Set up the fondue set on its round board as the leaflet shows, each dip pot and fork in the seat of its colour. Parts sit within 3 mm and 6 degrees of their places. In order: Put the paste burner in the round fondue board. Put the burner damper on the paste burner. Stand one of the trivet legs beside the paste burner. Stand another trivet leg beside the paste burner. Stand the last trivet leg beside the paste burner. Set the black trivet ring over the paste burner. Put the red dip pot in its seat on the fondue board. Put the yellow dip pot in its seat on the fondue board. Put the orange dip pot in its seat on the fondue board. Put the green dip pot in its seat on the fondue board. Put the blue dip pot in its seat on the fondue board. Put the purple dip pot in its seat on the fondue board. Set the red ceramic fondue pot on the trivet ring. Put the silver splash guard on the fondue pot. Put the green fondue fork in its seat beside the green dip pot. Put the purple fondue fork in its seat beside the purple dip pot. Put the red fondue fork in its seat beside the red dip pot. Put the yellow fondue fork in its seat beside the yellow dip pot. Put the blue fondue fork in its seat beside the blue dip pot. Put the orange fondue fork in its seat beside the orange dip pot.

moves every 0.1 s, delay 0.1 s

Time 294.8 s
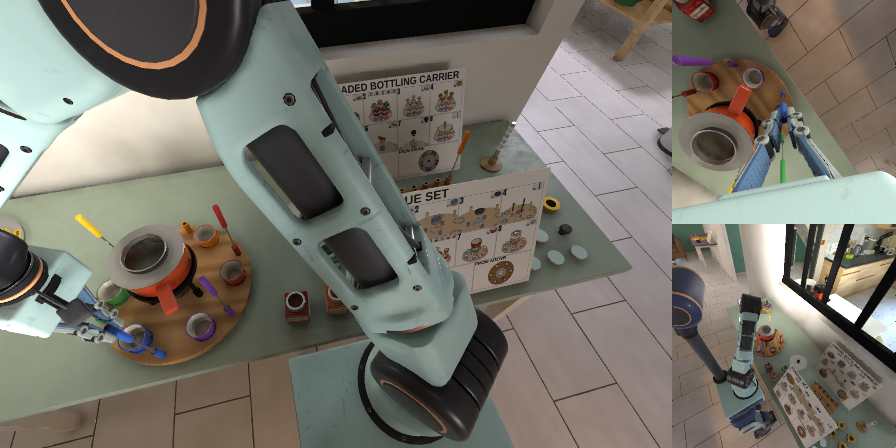C555 R406629291498600498485498401011e483512299

R500505500
hold
hold
R500503500499500500516
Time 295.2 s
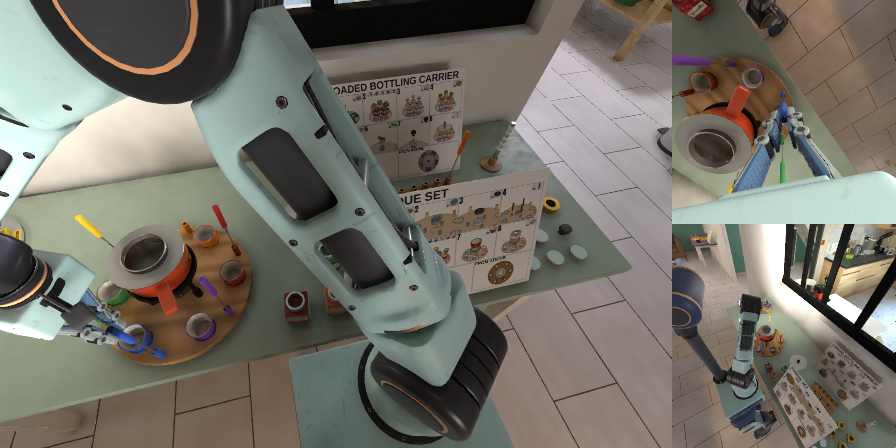C554 R406630291498600498485498401011e481513300

hold
hold
R500500500500500500500
hold
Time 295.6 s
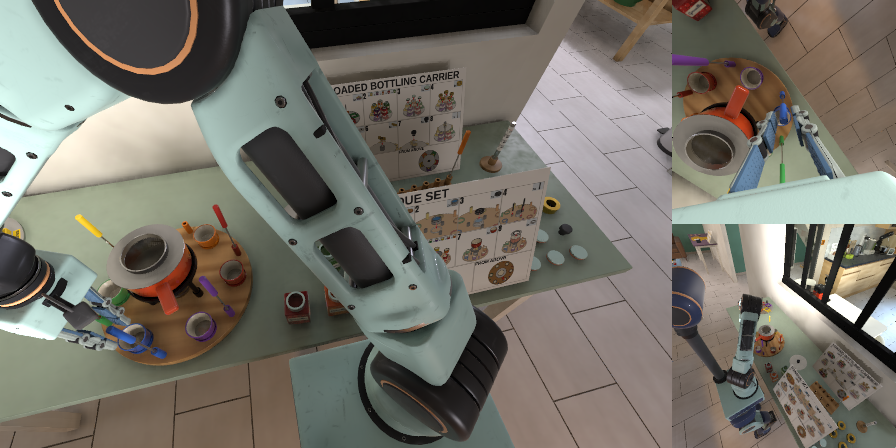C554 R406631291498600498485497401028e482513300

hold
hold
hold
hold
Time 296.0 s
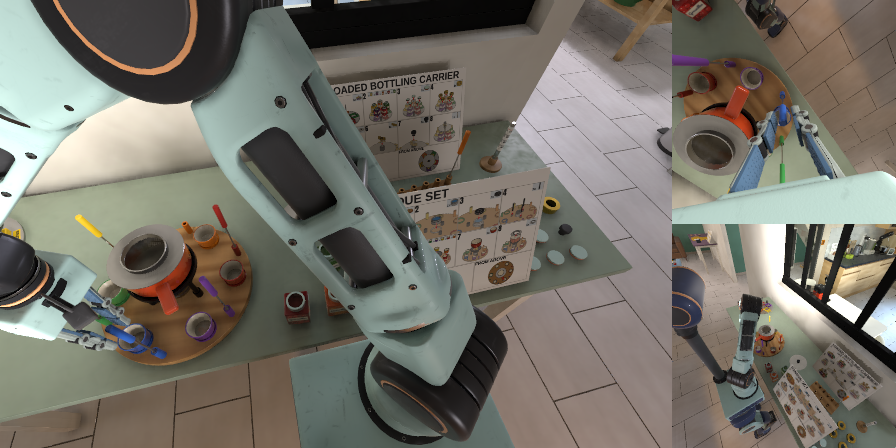C554 R406631290498600498485497401028e481513300

hold
R500485500
R501469501
R508461506
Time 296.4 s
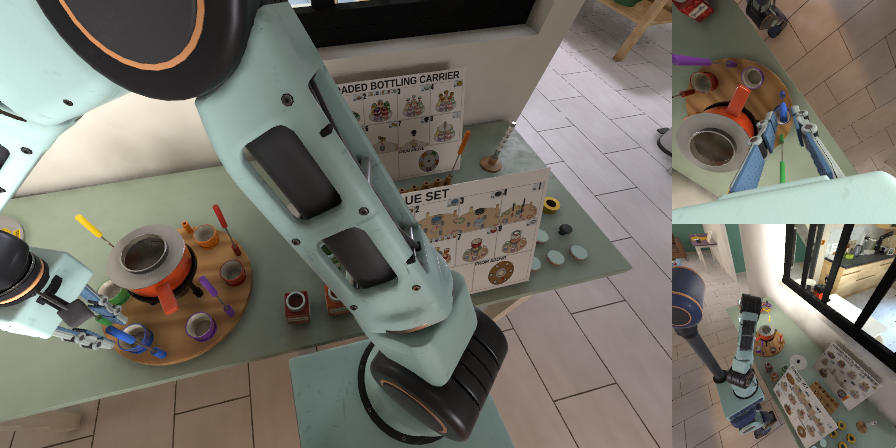C555 R406626290498600498485497401028e483513300

R517462512500501500500
R528470520500502499500
R537478526500502499500
R542488529499503499500
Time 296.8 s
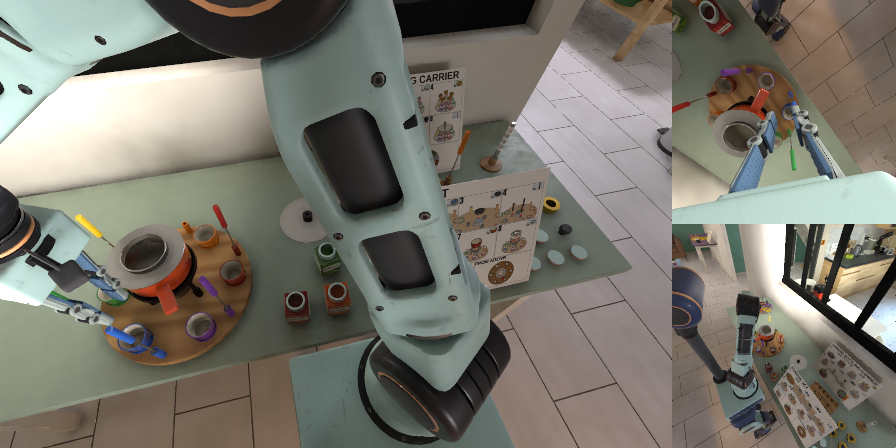C554 R417611299497600498483498401028e499503295

R543493530499504499500
R544497531500504499500
R544499531500504499500
R543500531500504499500
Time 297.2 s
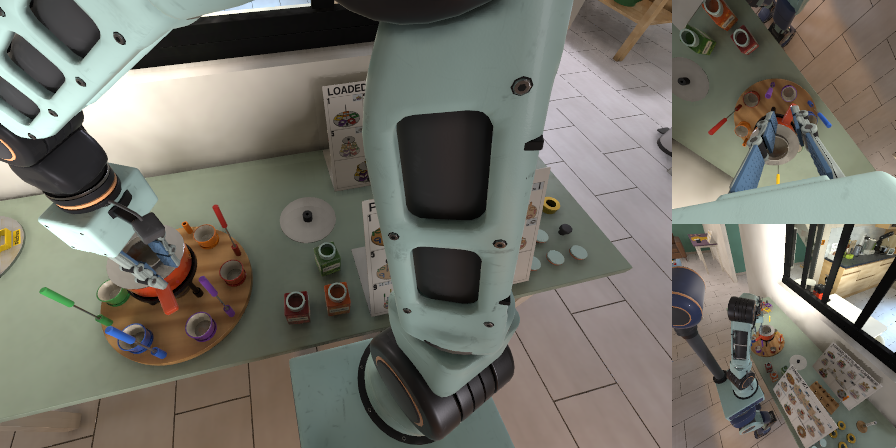C554 R434609310497600498478497402028e509499290

R544501532500504499500
R545502531500504499500
R543502530500504499500
R543502531500504499500
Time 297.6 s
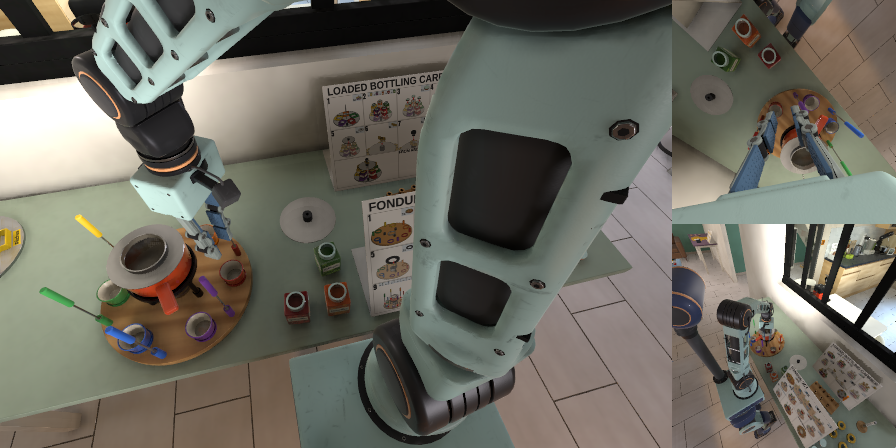C554 R453610324497600497472497404028e518496284

R544502531500504499500
R545502531500505499500
R544501531500504499500
R544502532500504499500
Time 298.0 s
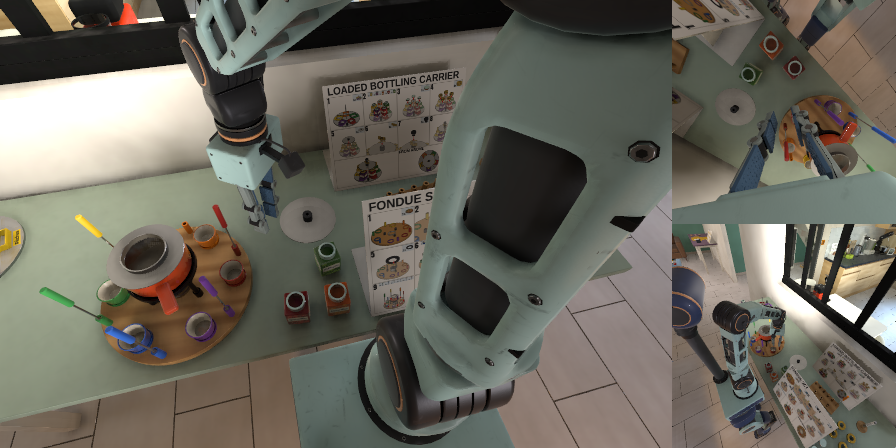C554 R472610338497600497466496406028e522495281

R544502531501504499500
R544502531501504498500
R543501530500504498500
R543502532500504499500
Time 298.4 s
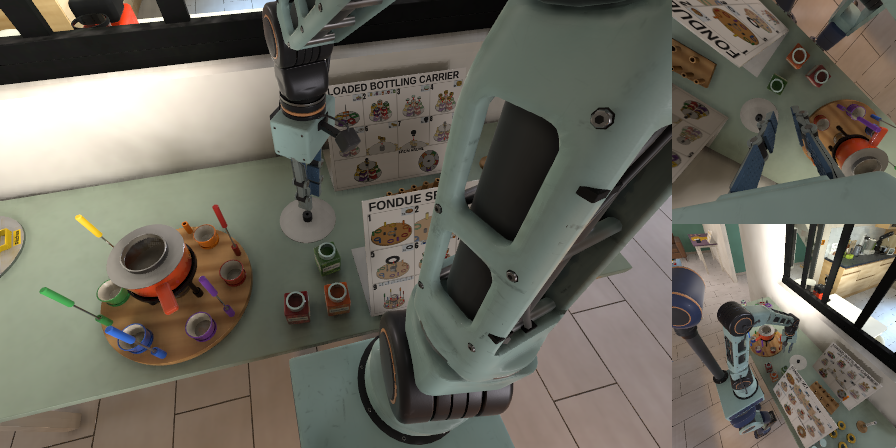C554 R491611351498600497461497408028e524496284

R544502532500504499500
R543501531501504499500
R543502531501504499500
R544502531500504499500
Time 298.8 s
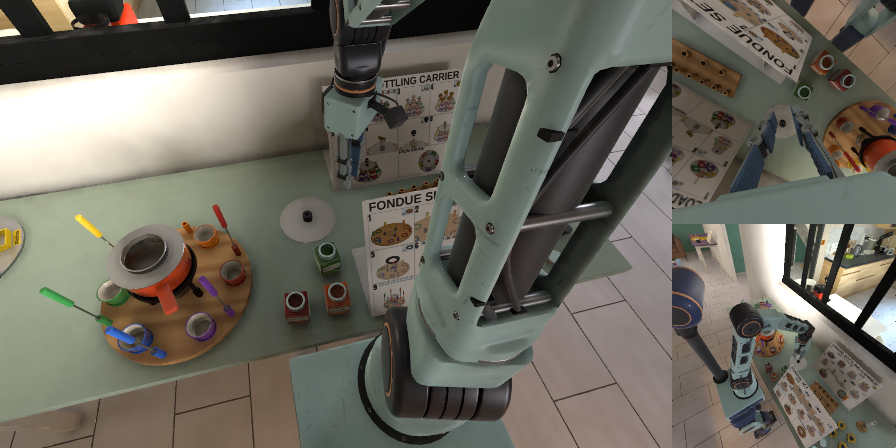C554 R512612367498600497454497411028e528498294

R543502531500504499500e514507523
R543502531501504500500
R544502531501504500500
R543502530500504499500
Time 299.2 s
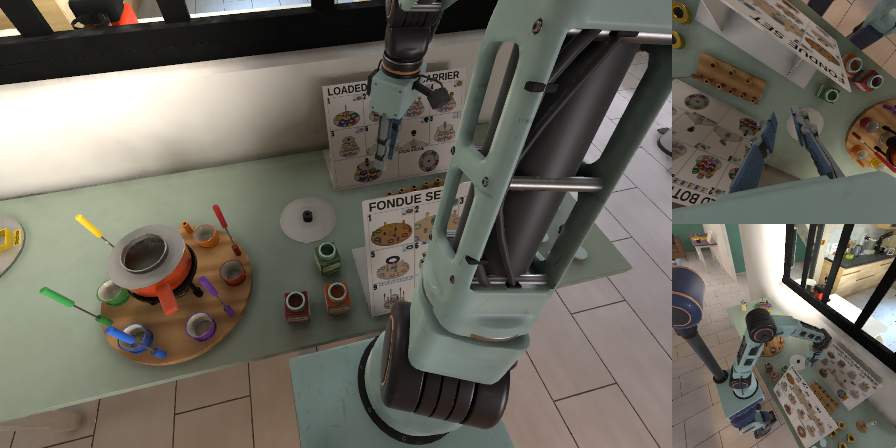C554 R529613379498600497450496414028e532500302

R543501531500504499500
R543502531501504499500
R544502531501504499500
R543502531501504499500
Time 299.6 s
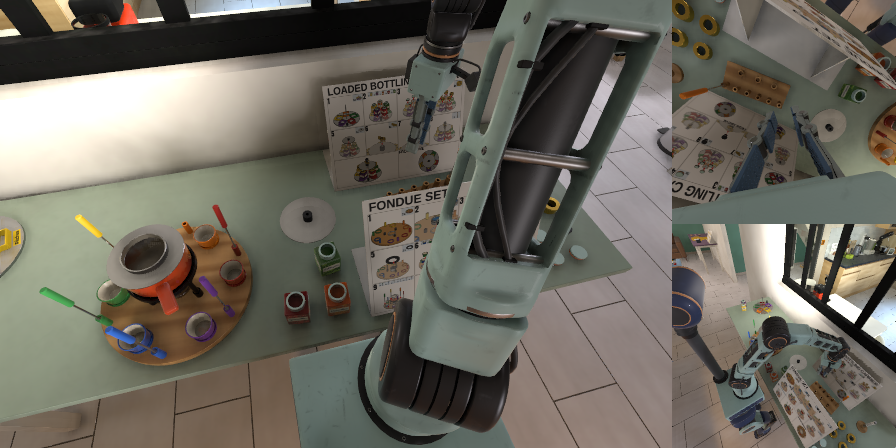C554 R550613394499600496444496417028e541508316

R544502532500504499500
R543504531500504500500
R543505531501504499500
R543507530501504499500
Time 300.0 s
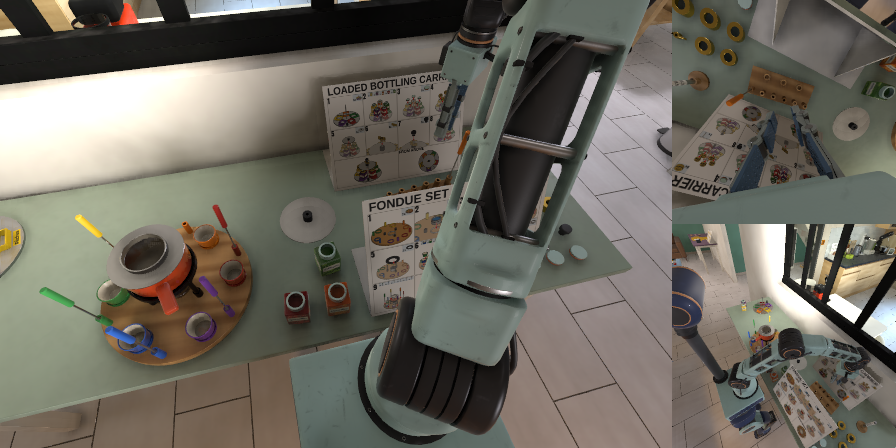C554 R567614406498600496440496420028e547516326

R540509529
R533512525501501500500
R526513519501501499500
R515512511
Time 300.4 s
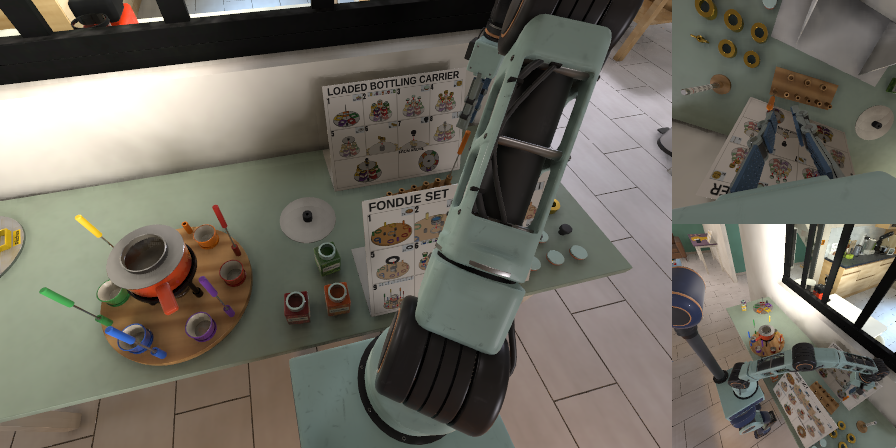C555 R583619417498600496437496422028e555530337

R508511506
R503506502
hold
hold
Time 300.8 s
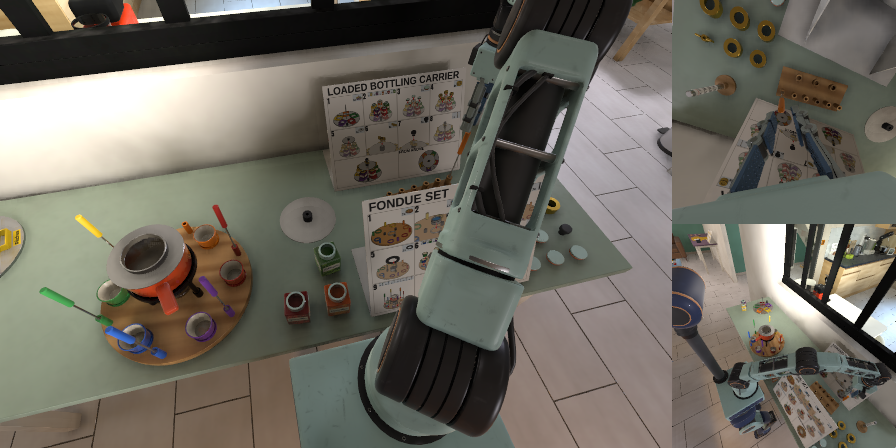C555 R586622419499600497437497423028e557536340

hold
hold
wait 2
R503506500
R505512500
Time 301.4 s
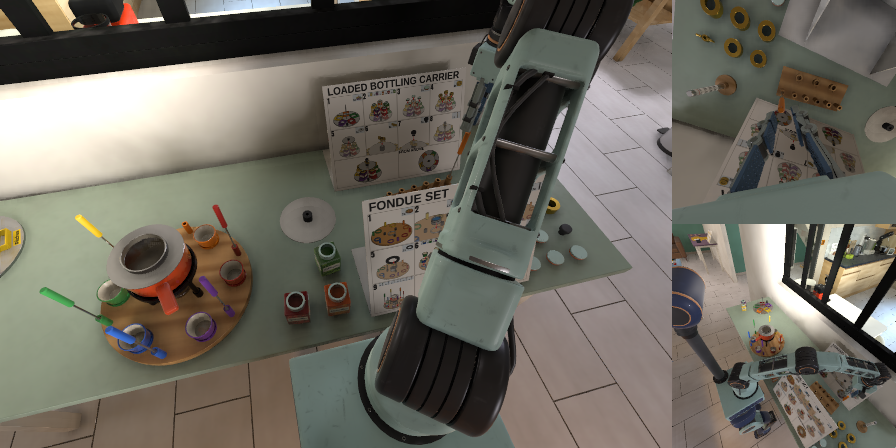C554 R586622419500600497437497423028e557535340

R504517500
R502518500
R500515499
R500510500
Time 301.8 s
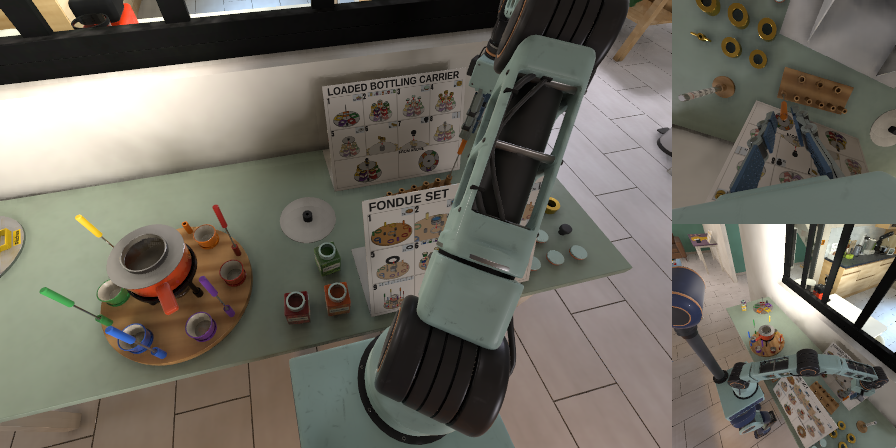C555 R587630419499600497437497423028e559538341

R500505500
hold
hold
R500499500500500500472
hold
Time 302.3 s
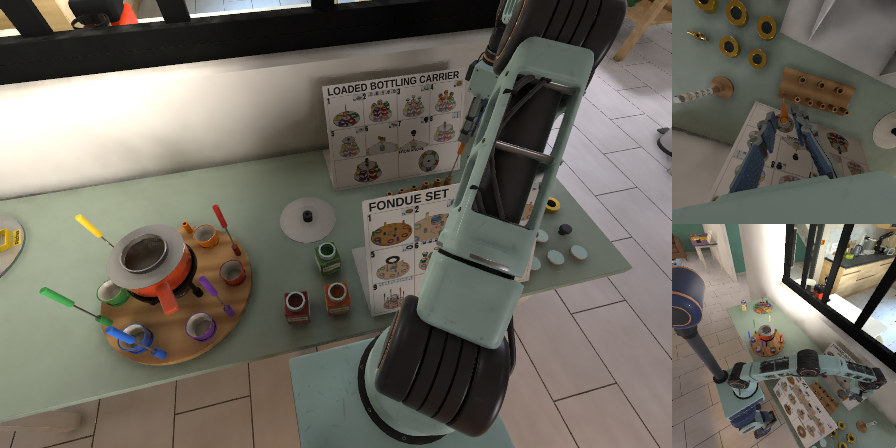C554 R587631419499600497437497423028e559538342

hold
hold
hold
hold
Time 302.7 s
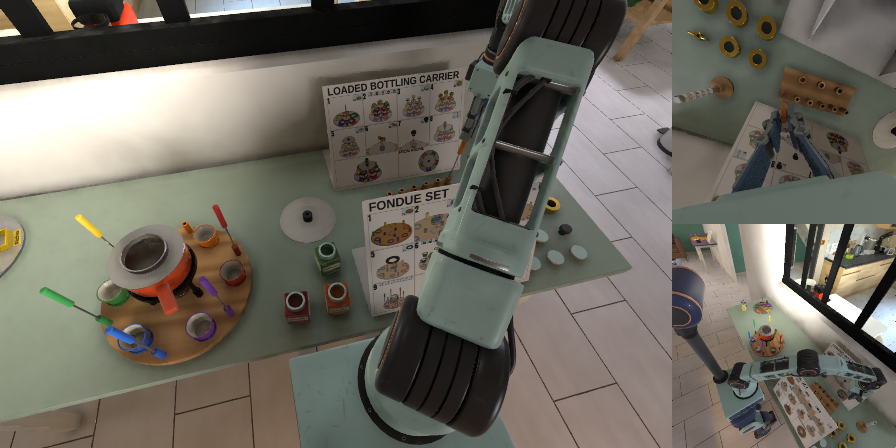C554 R587631419499600497437497423012e559538342

R500499500
R500494500
R500487500
R500476500
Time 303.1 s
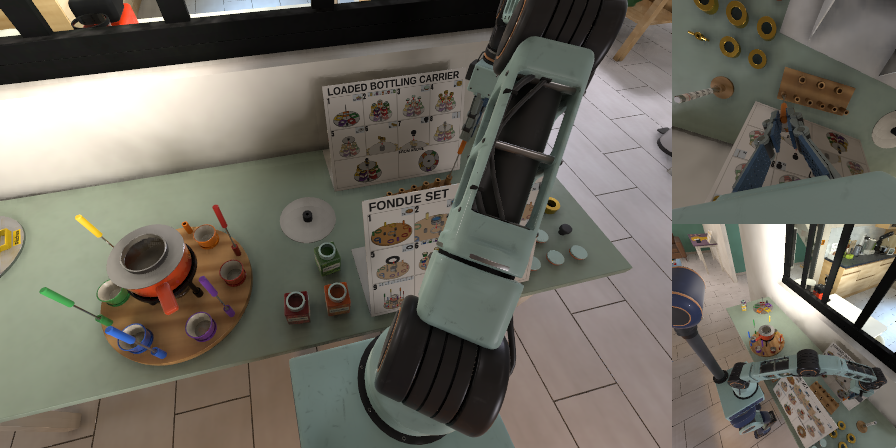C555 R587630419499600497437497423012e559538341

R498468500
R490463498
R479463495
R465470491
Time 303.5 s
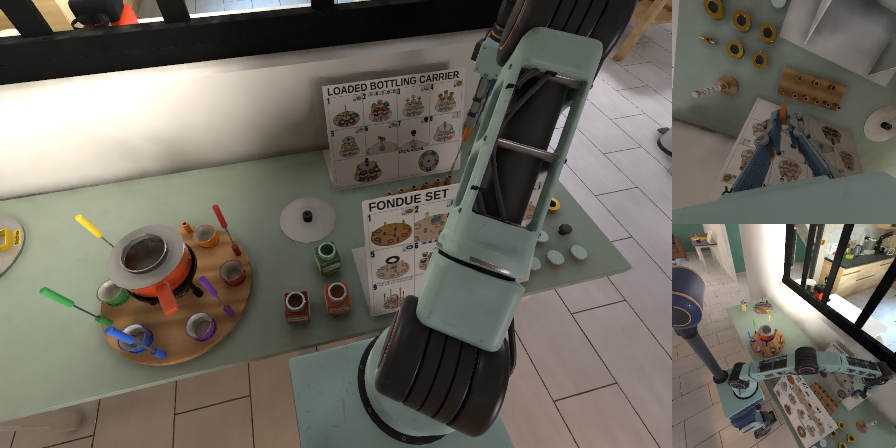C555 R586618419499600497437497423012e557534339

R454479488
R449488487
R447493487
R446498487
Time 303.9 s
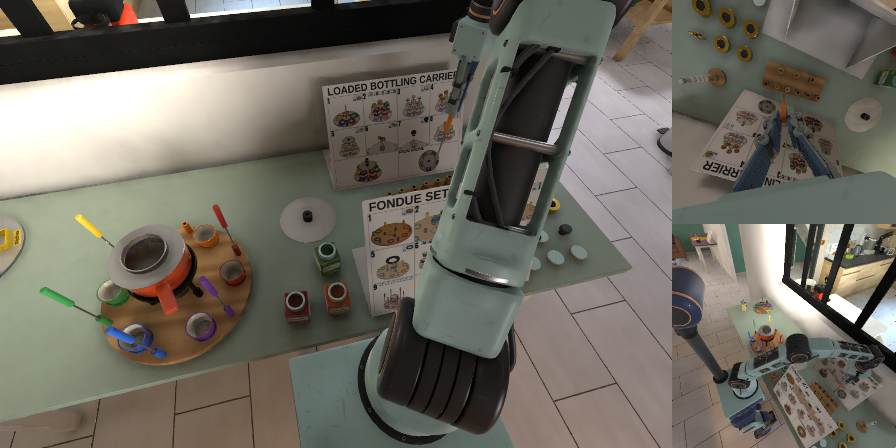C554 R568608414500600497437498422012e548522332

R446500487500500501500
R446501486
R446501486
R446502486
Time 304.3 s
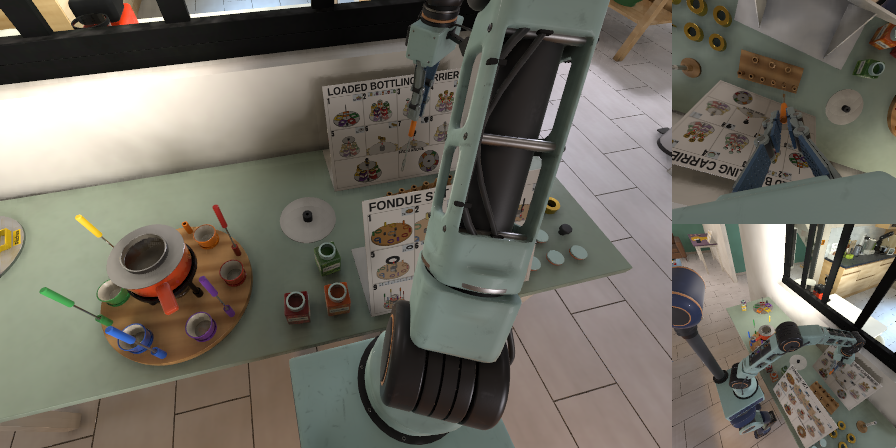C554 R544608408500600497437498422012e538514326

R446503487
R447502487
R446502487500499500500
R446502487
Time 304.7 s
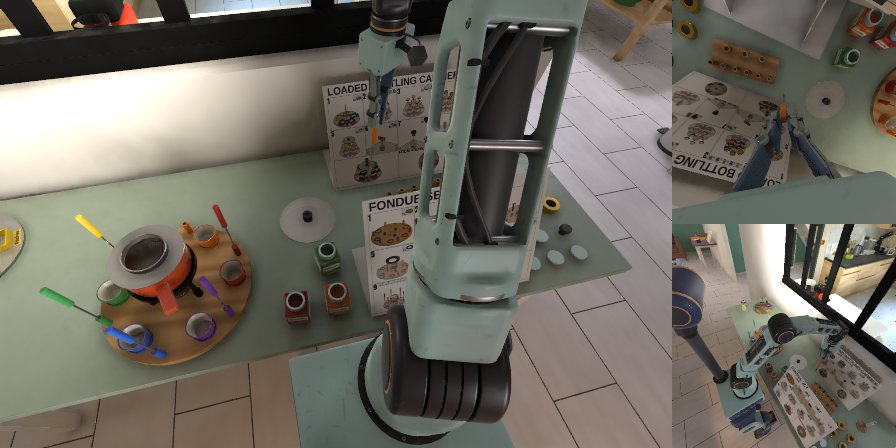C554 R521609402499600497437497422012e530510321

R447502487
R446502486
R446502486
R448502487
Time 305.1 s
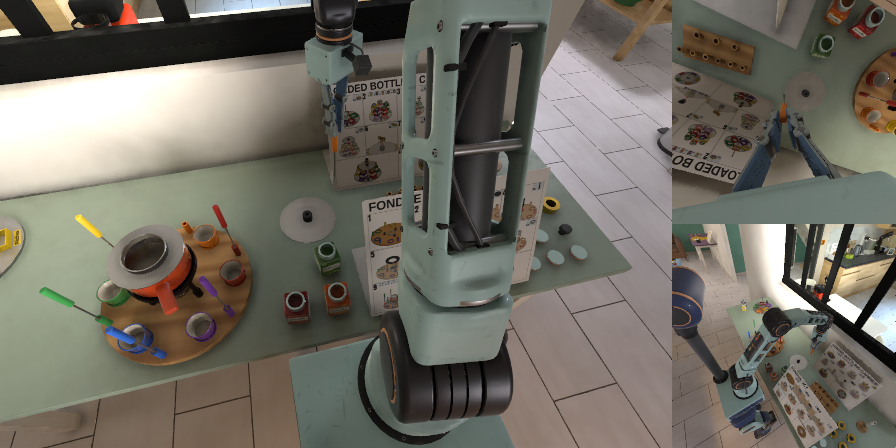C554 R494610396500600497438498422012e520509319

R446503487
R445503487501500501500
R445502487
R446501487
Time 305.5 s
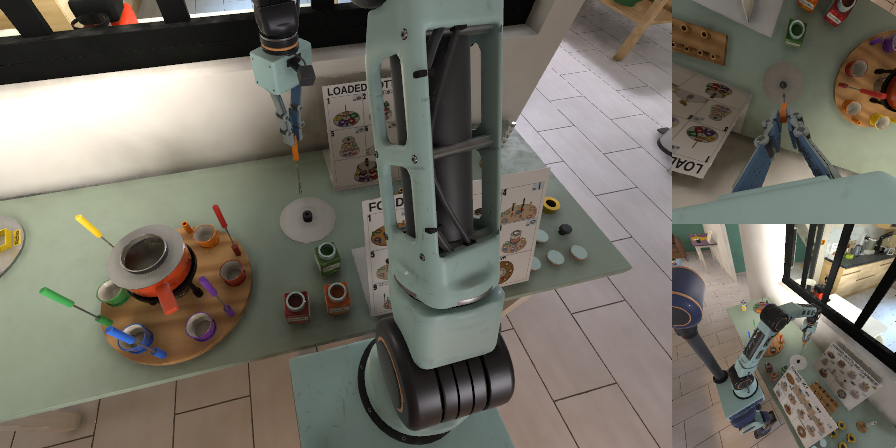C555 R474611390500600498437498422012e513510319

R446502487
R445503487500499500500
R447503486
R447502486
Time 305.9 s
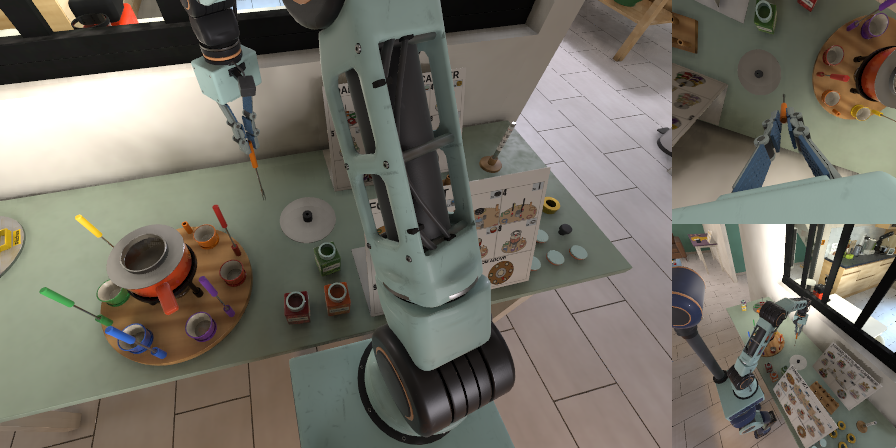C554 R448612384500600498438498422012e500516321

R446502487
R446503488
R446504487501500501500
R447504486
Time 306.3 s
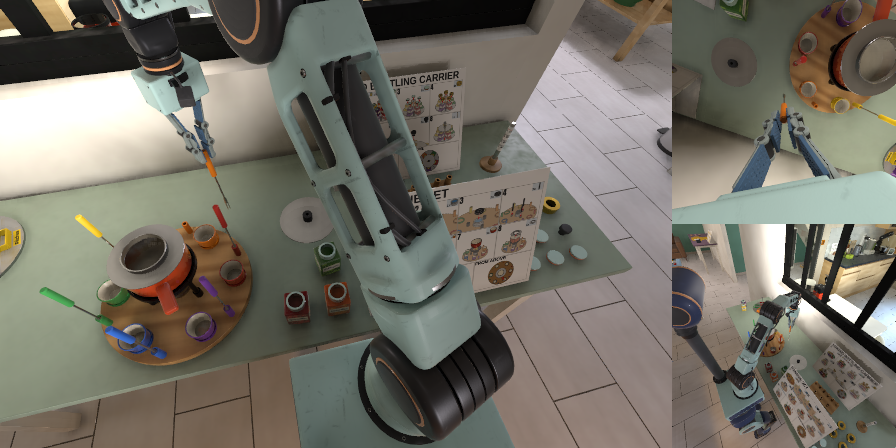C554 R427613379500600498438498422012e490521322

R449504487
R455505489
R464507492
R476506494
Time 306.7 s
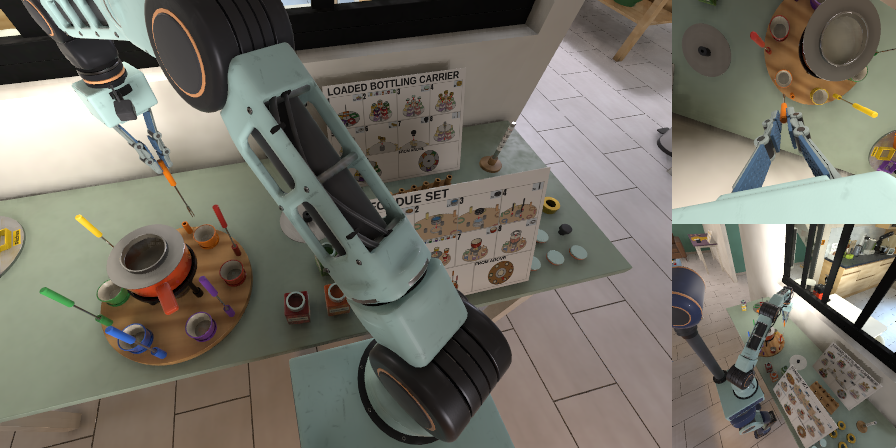C554 R406614373500600498438499422012e476532323

R486506497
R494503499
hold
hold
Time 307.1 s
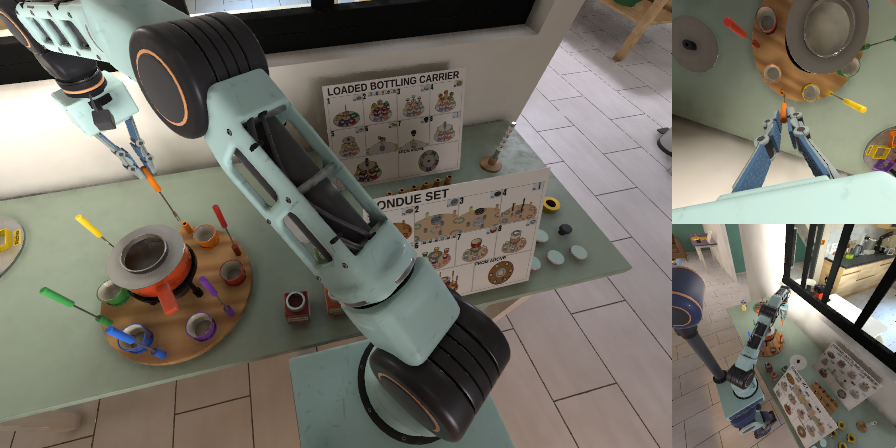C554 R398617371499600499438499422012e471538323

hold
hold
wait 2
R503504501
R506507502
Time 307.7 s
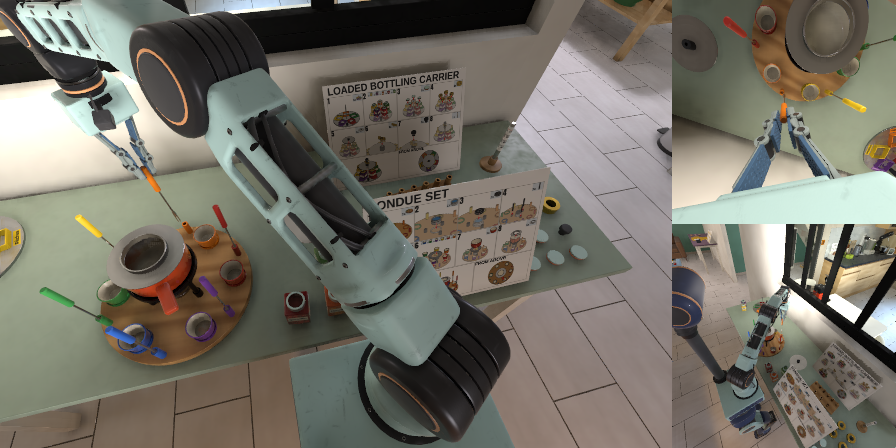C554 R398617371499600499438498422012e471538323

R505508502
R502507501
R499507500
R499506500
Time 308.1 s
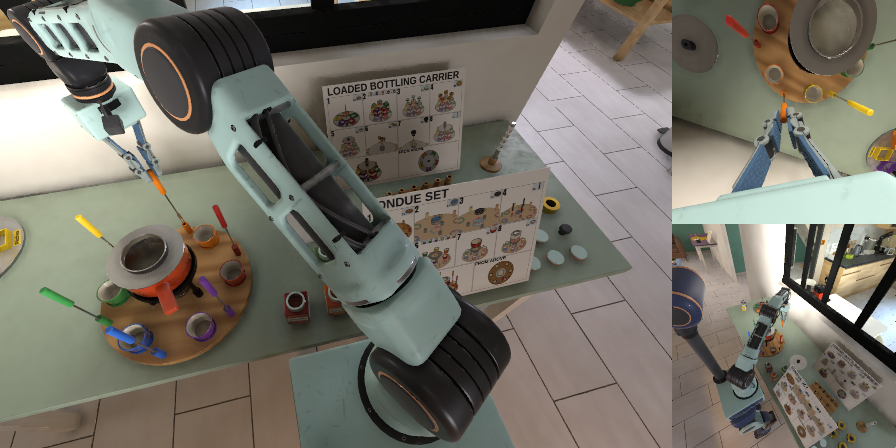C554 R400620372499600499438498422011e472537323

hold
R501501500
hold
R500500500
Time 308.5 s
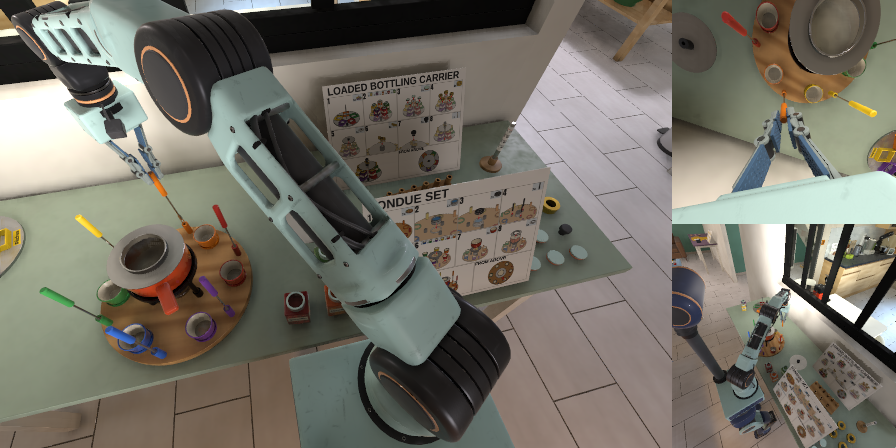C554 R400621372499600499438498422012e472538323

R500501500
R500506499500500499500
R499512499
R499516499
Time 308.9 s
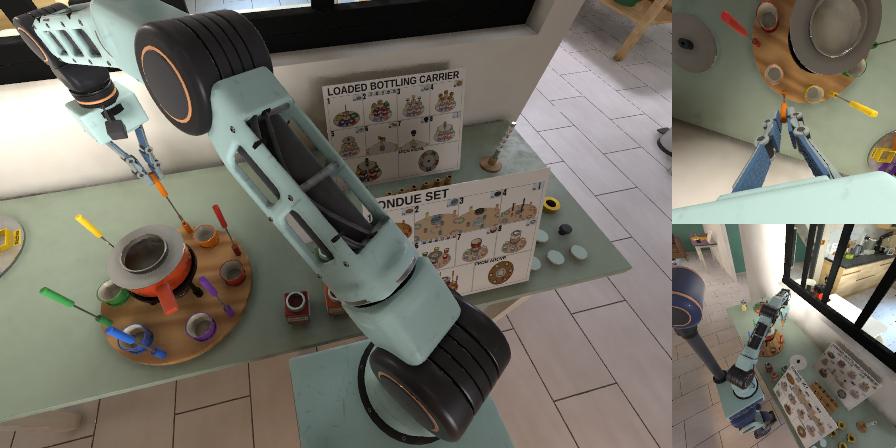C554 R400622372499600499438498422012e472538323

R499518499
R499515499
R500510499501499499500
hold
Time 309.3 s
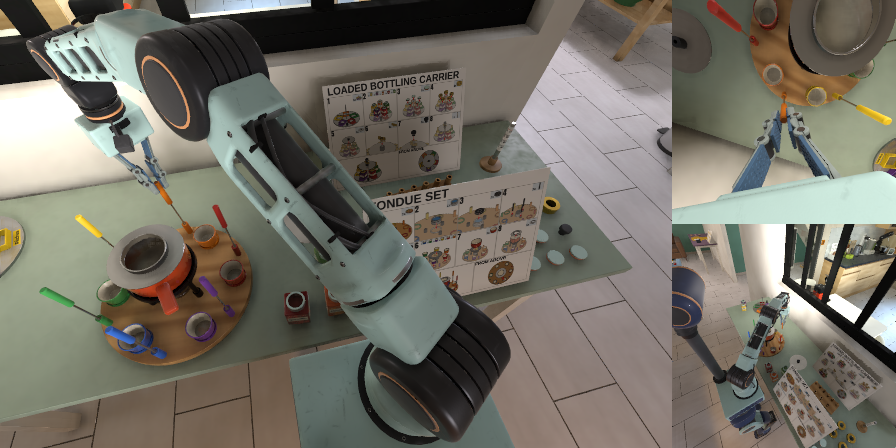C554 R400629372500600499438499422011e471540324

R500503500500500500500
hold
R500504500500500500516
hold
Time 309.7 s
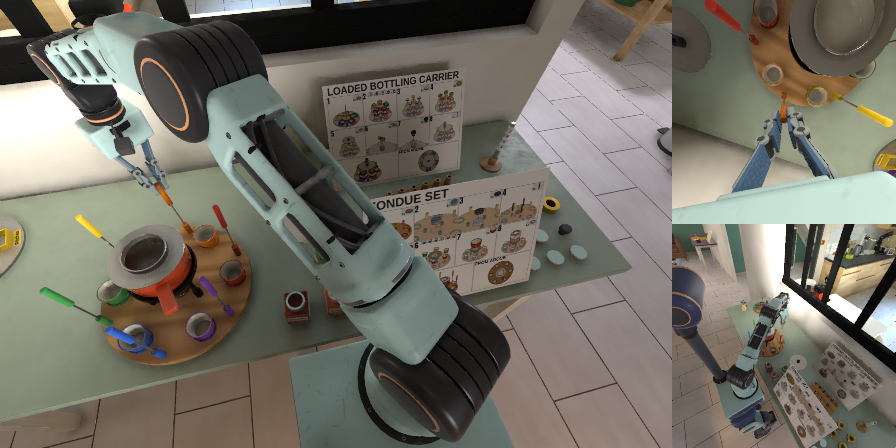C554 R399630372500600499438500421011e470540324

hold
hold
hold
hold
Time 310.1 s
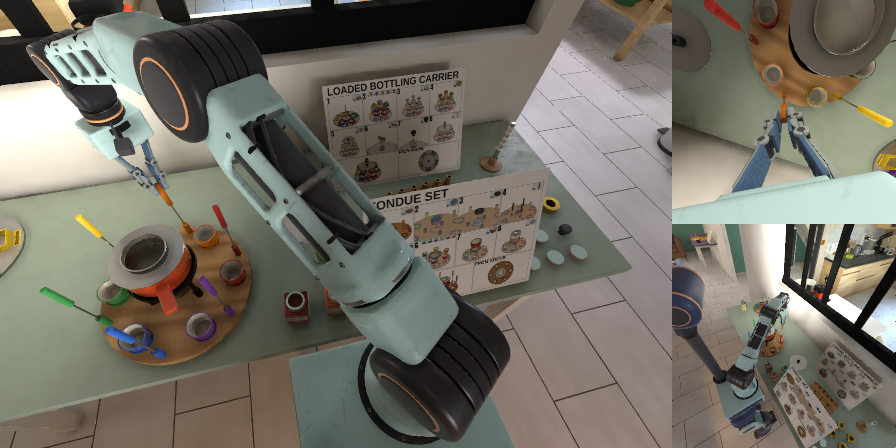C554 R399630372500600500438500421012e470540324

R500500501
hold
hold
hold
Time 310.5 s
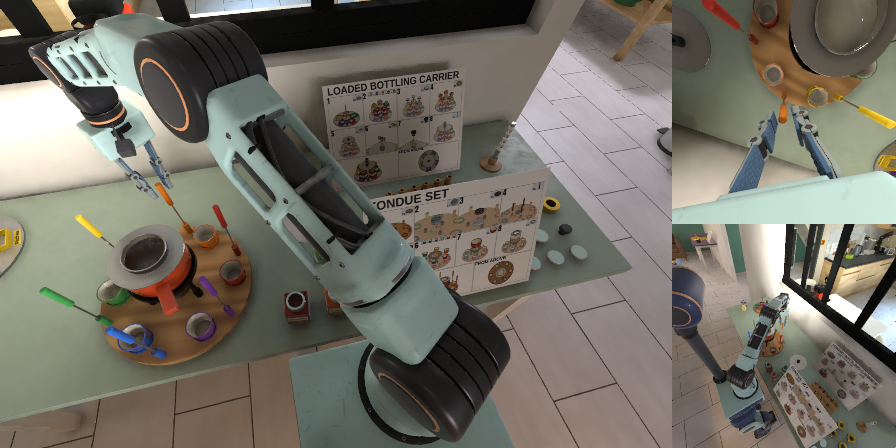C554 R399631372500600500438500421028e470540324

hold
hold
hold
hold
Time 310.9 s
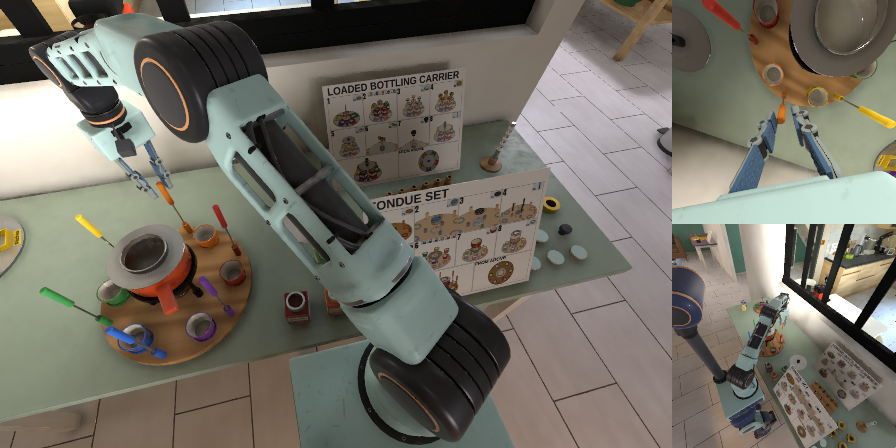C554 R399631372500600500438500421028e470540324

hold
R500500500500500500488
hold
hold
hold
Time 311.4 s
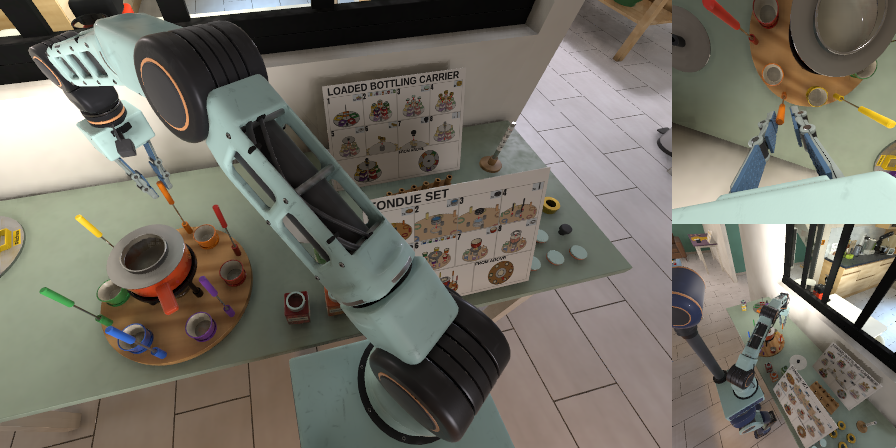C554 R399631372500600500438500421020e470540324

hold
hold
hold
hold
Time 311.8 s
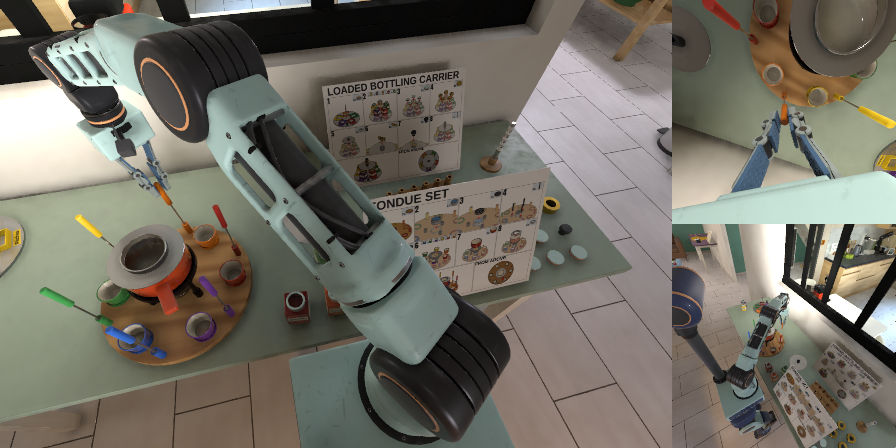C554 R399631372500600500438500421016e470540324

R500500500500500500514
hold
hold
hold
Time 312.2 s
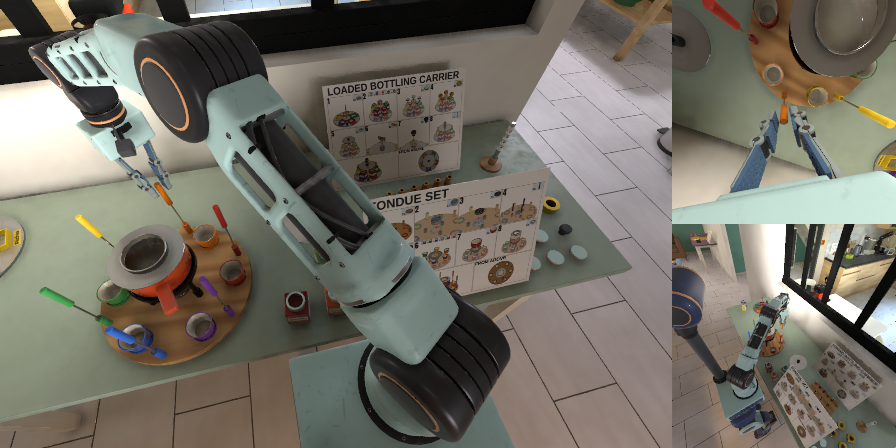C554 R399631372500600500438500421028e470540324

hold
hold
hold
hold
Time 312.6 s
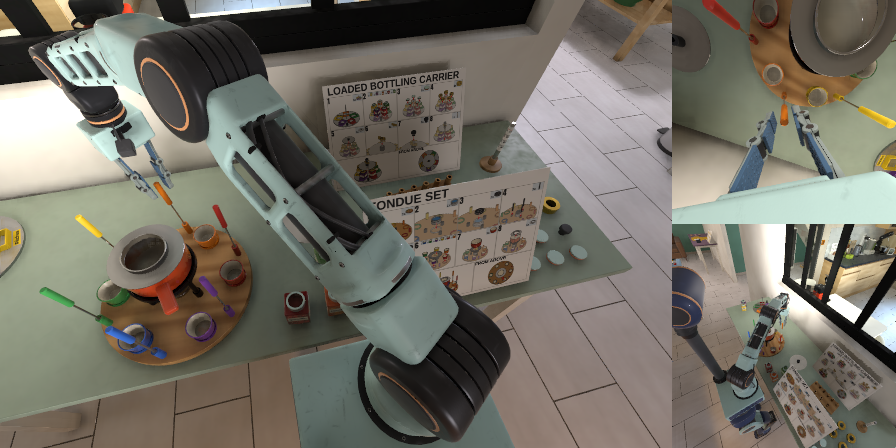C554 R399631372500600500438500421030e470540324

hold
hold
hold
hold
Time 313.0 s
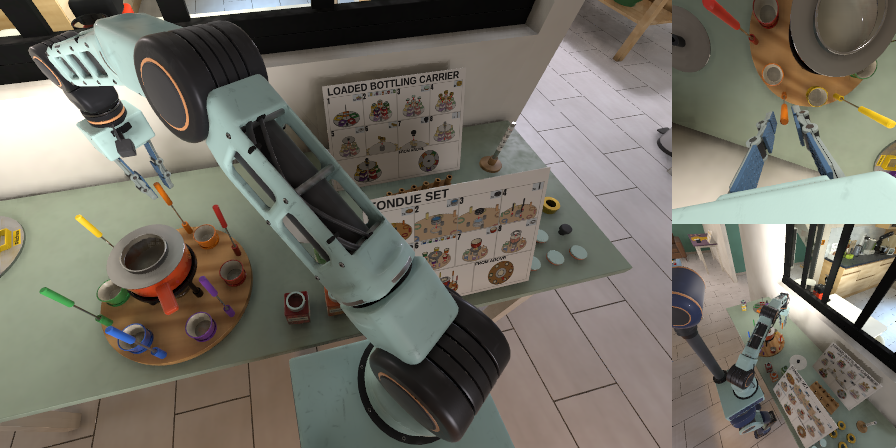C554 R399631372500600500438500421030e470540324

R500495500
R500489500
R500483500
R501479499500500500506
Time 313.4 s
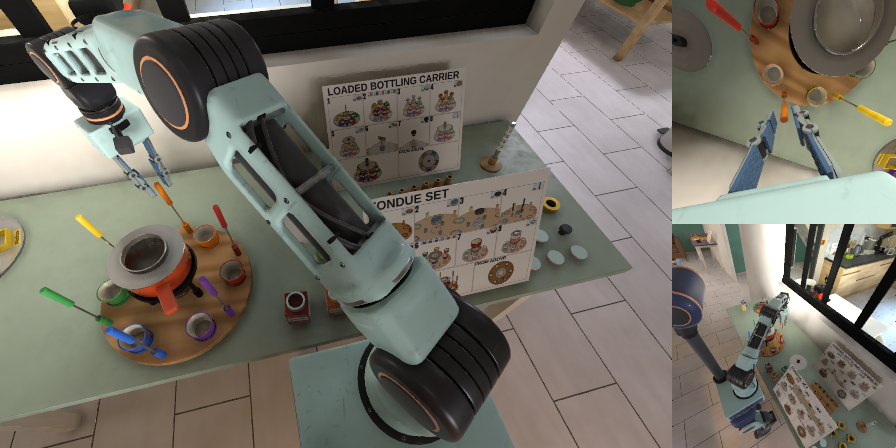C554 R400628372500600500438500421030e471540323

R507476496500498500500
R515476493500495500500
R528482488499492500500
R537489483499490500500
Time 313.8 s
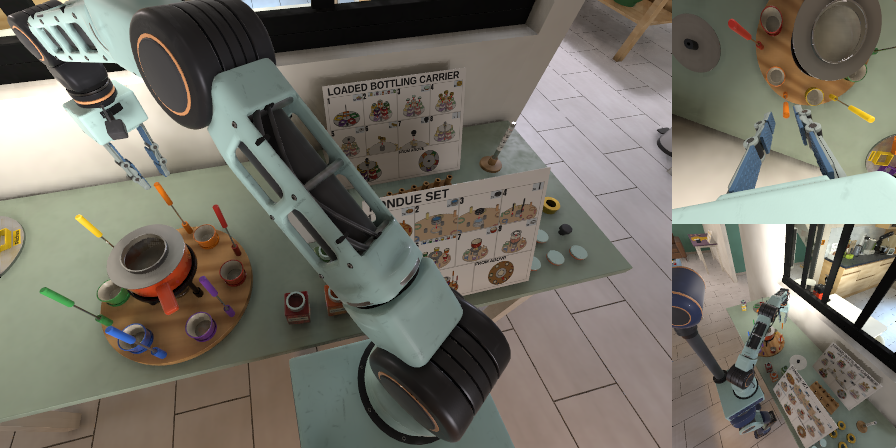C554 R403619370500600500441500419036e474533321

R542496480500489500500
R543499480500488500500
R541502481499488499500
R539504482499490499500
